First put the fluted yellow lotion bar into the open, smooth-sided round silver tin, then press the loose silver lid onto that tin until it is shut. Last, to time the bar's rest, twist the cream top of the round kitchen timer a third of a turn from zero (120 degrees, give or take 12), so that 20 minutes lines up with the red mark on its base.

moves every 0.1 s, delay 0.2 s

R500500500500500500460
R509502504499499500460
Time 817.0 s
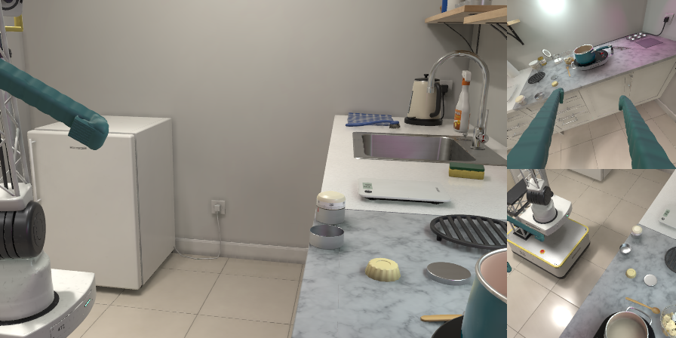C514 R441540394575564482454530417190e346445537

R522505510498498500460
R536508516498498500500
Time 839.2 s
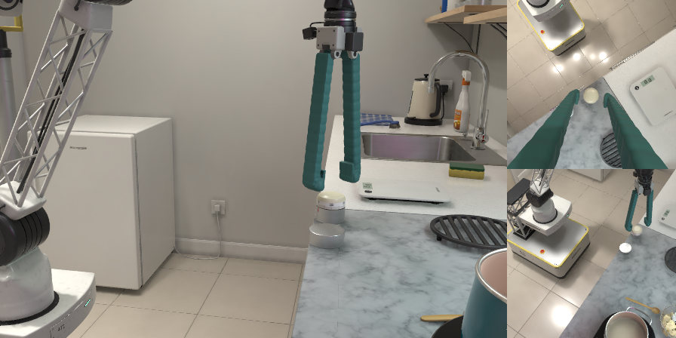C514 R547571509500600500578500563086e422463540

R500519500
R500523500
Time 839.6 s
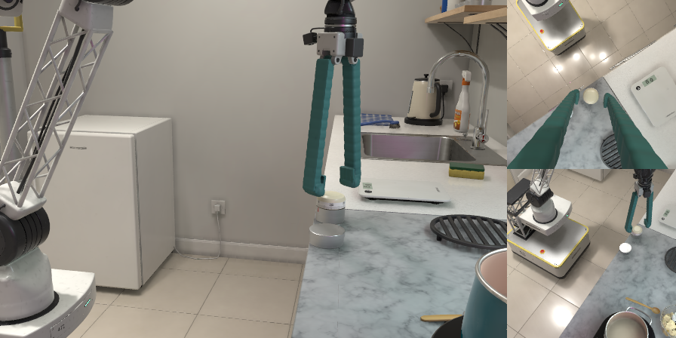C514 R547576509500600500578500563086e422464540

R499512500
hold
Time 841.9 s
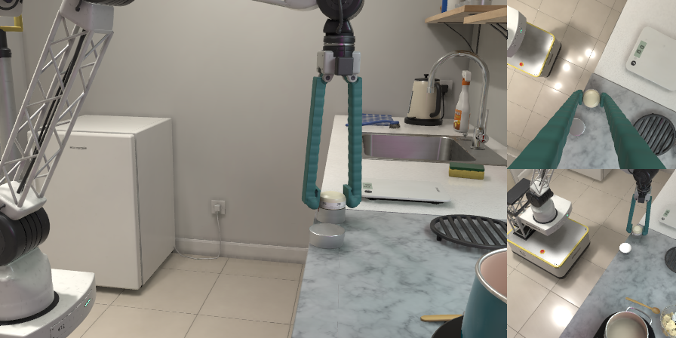C514 R547583509500600499600500491061e422464540

R500507500500541500500
R500507500500541500500
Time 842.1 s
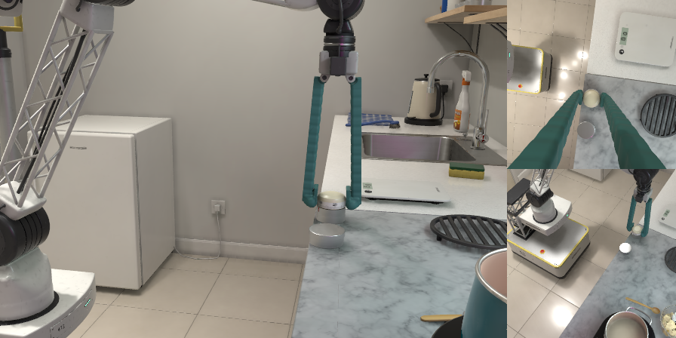C514 R547583509500600499595500469061e423464540

R499507500500542499500
R499507500500542499500
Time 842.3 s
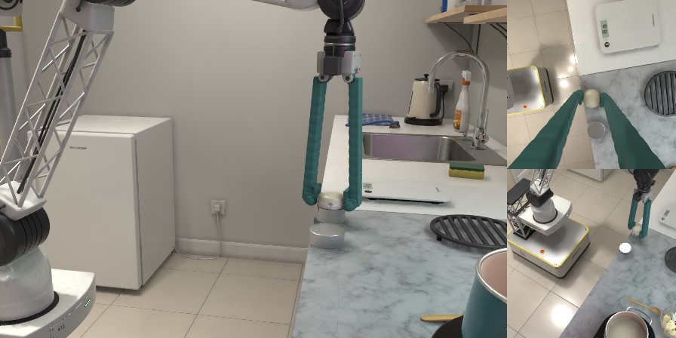C514 R547583509500600500582500443061e423464540

R499507500500542500500
R500507500500542500500
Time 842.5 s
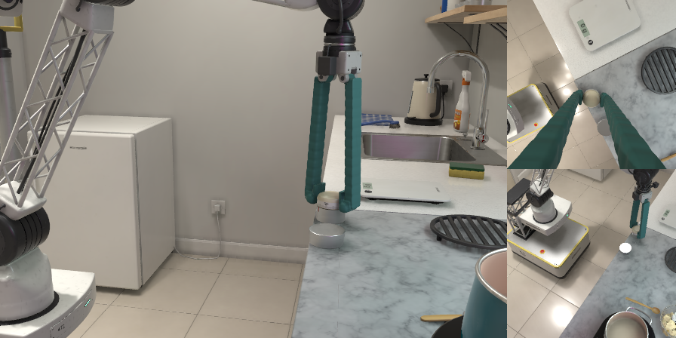C514 R547583509501600500561499421061e422464540

R499507500500539500500
R499507500500525500500
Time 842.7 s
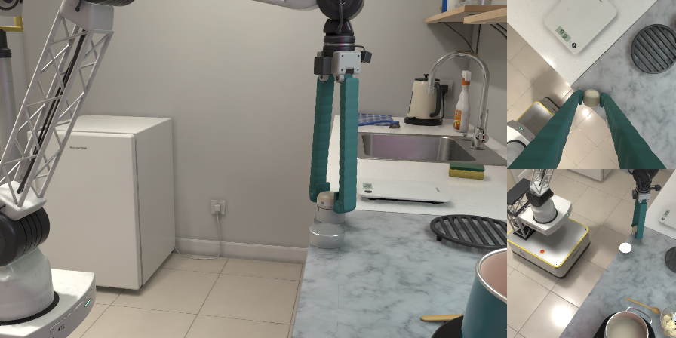C514 R547583509500600500534500406061e422464540

R499507500500510500500
hold
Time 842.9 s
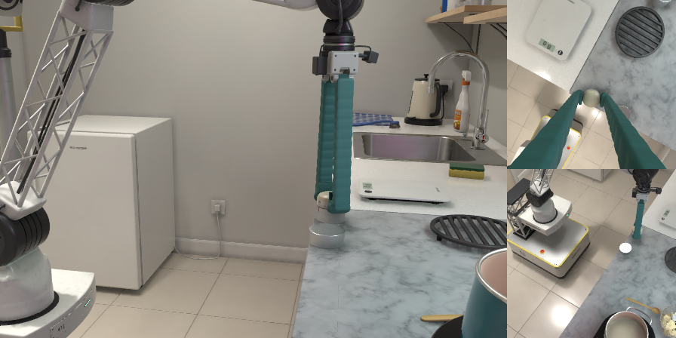C514 R547583509501600500514500401061e422464540

hold
R499504500
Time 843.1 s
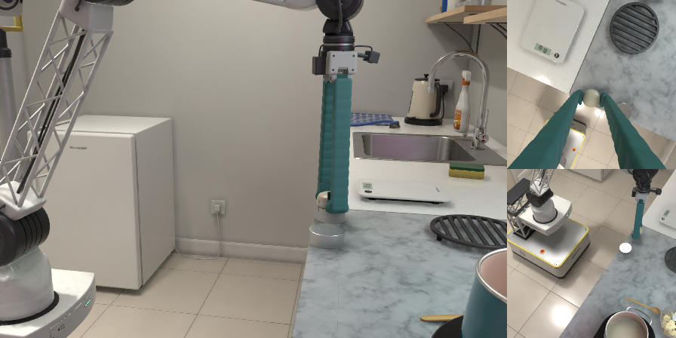C514 R547583509501600500512500401061e422463540

R499501500500500501521
R499500500
hold
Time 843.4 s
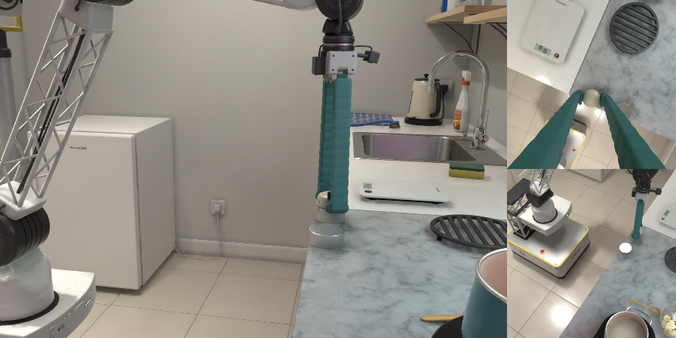C514 R547583509501600500512500401061e422464540

hold
hold
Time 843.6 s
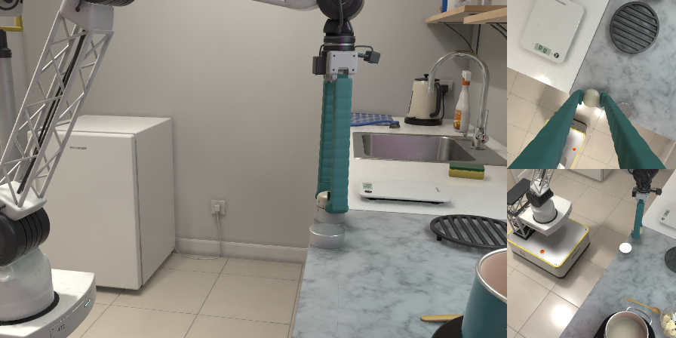C514 R546583509500600500512500401067e422464540

hold
hold
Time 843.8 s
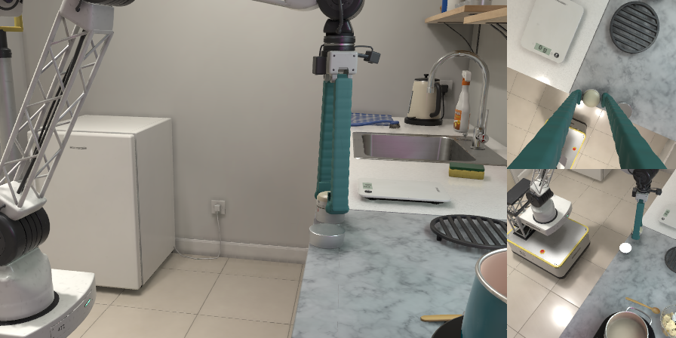C514 R546583509500600500512500401080e422464540

hold
R500488500
R499474501
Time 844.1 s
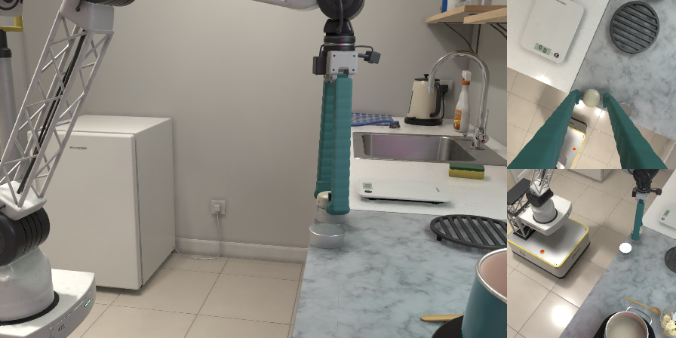C514 R546583509500600500512500401082e422464540

R495464502
R490462503
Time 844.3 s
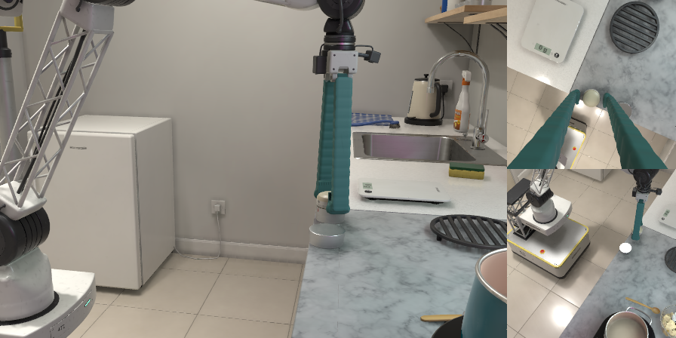C514 R546579509500600500512500401082e422463540

R484465504
R480472505
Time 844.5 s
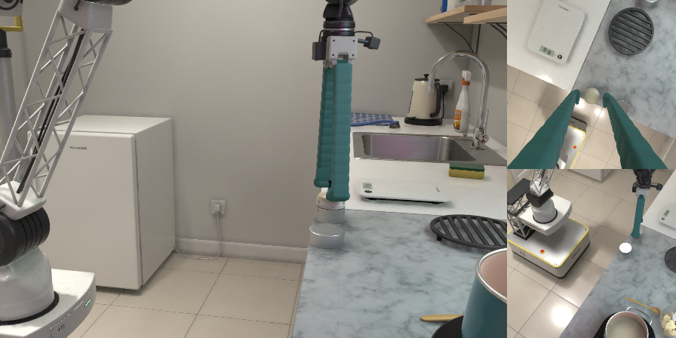C514 R545572510500600500512500401082e419462541

R480479505
R484484504
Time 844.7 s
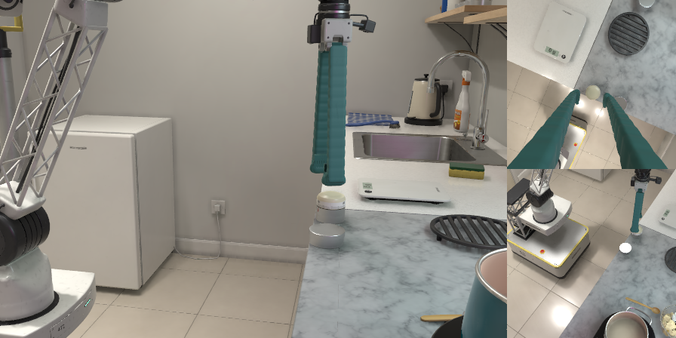C514 R541565511500600500512500401082e415460542

R488490503
R491493502
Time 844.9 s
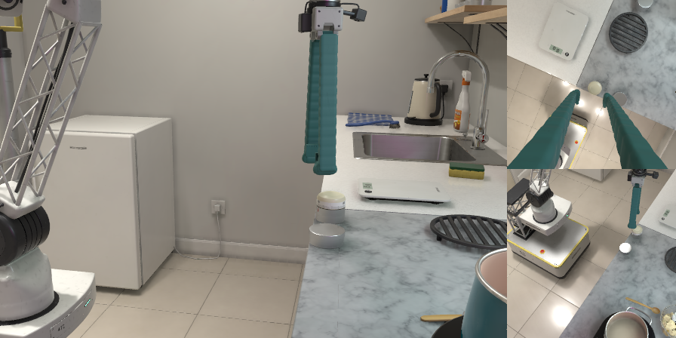C514 R537560512501600500512499401082e411458543

R496497501
R499499500
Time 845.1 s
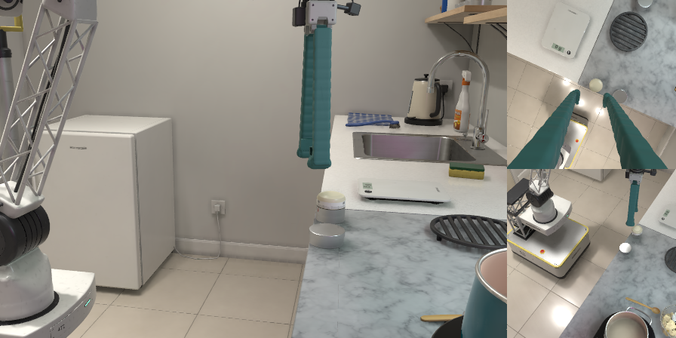C514 R535558512501600500512500401082e409457543

hold
hold
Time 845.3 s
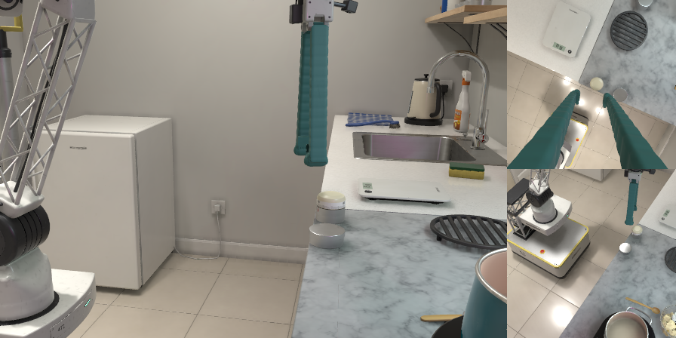C514 R534558512500600500512500401082e409457543

hold
hold
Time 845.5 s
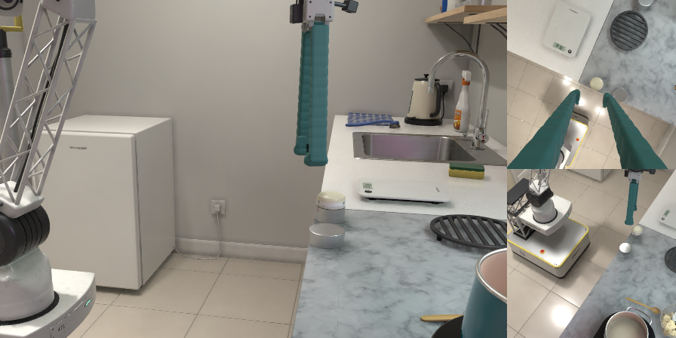C514 R534558512500600500512500401082e410458543

R500500499
hold
hold
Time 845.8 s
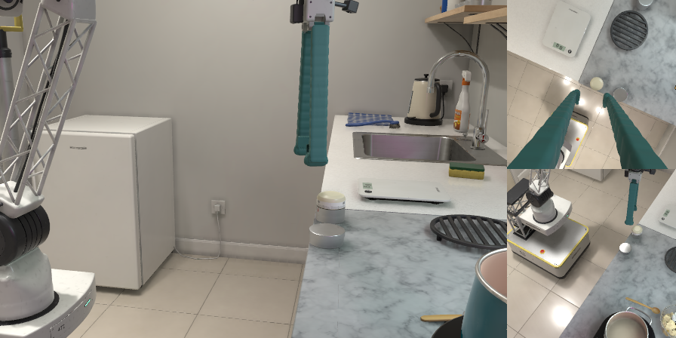C514 R534558512500600500512500401082e410458543

hold
hold
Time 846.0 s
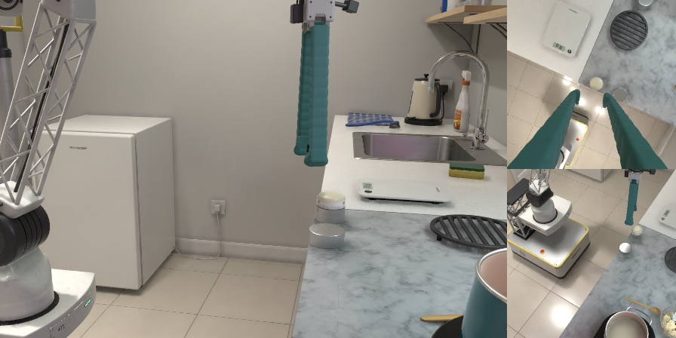C514 R534558512500600500512500401082e410458543

hold
hold
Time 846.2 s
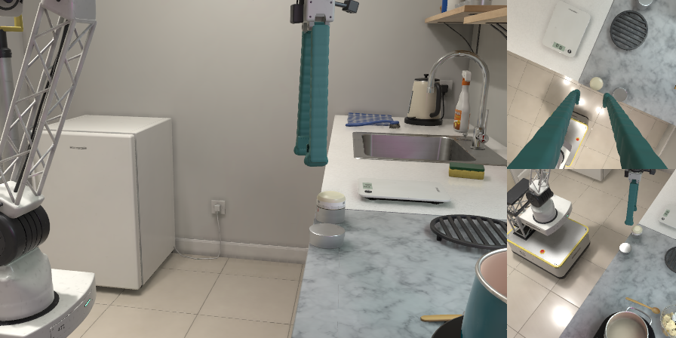C514 R534558512500600500512500401082e410458543

hold
hold
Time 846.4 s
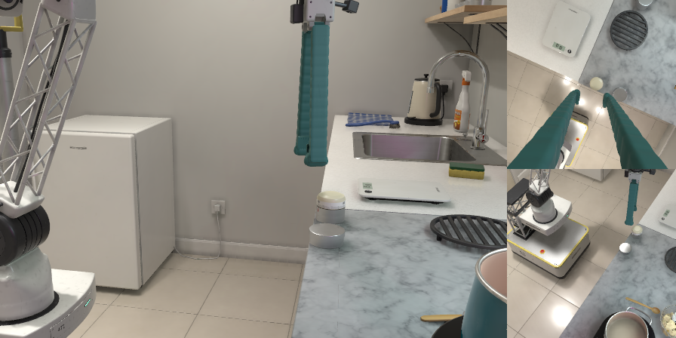C514 R534558512500600500512500401082e410458543

hold
hold
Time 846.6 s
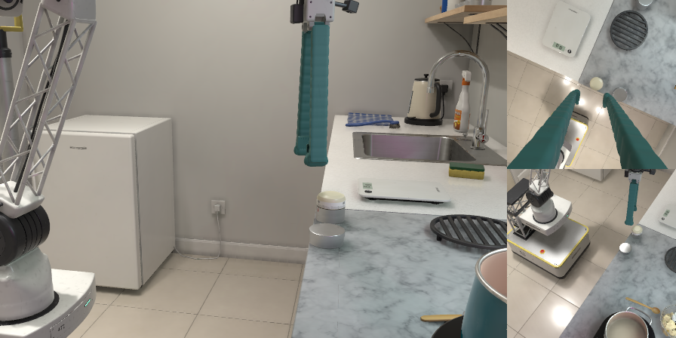C514 R534558512500600500512500401082e410458543

hold
hold
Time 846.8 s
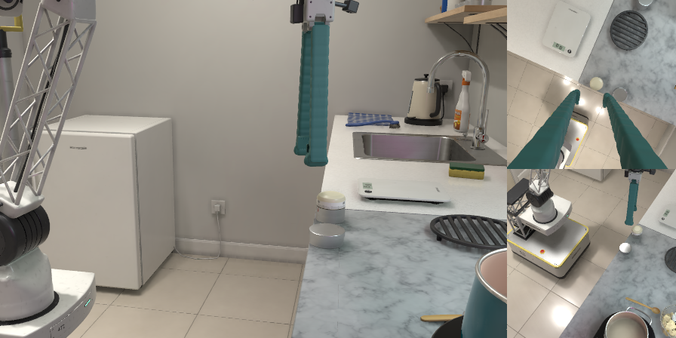C514 R534558512500600500512500401082e410458543

hold
hold
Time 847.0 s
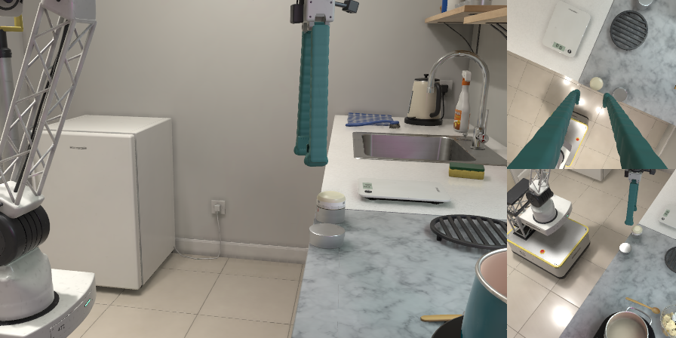C514 R534558512500600500512500401082e410458543

hold
hold
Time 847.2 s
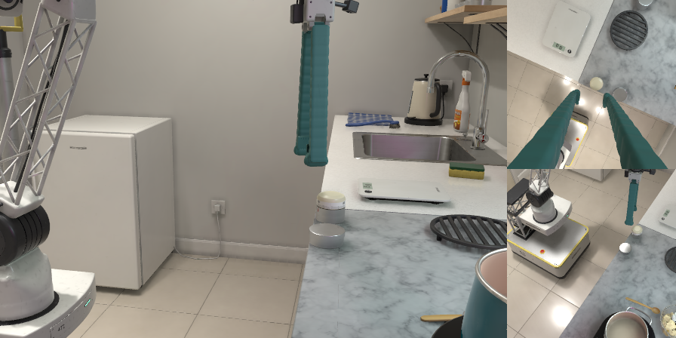C514 R534558512500600500512500401082e410458543

done
